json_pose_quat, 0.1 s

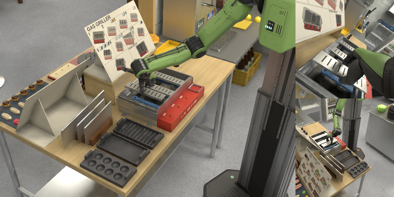R 386 -473 959, 3 -7 -100, -91 -42 0, 38, tips 15 20 124, 24 74 125, 6 74 125, -10 42 56. Base. Camera 1275 704 2008, -49 -63 -60, -79 61 0
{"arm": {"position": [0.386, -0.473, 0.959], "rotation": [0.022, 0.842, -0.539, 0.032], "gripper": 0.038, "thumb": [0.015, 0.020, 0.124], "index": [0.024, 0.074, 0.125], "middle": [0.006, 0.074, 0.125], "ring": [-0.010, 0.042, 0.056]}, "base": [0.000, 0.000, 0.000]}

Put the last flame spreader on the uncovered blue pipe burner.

{"arm": {"position": [0.389, -0.473, 0.950], "rotation": [0.016, 0.825, -0.565, 0.003], "gripper": 0.024, "thumb": [0.017, 0.043, 0.118], "index": [0.023, 0.062, 0.122], "middle": [0.005, 0.062, 0.122]}, "base": [0.000, 0.000, 0.001]}
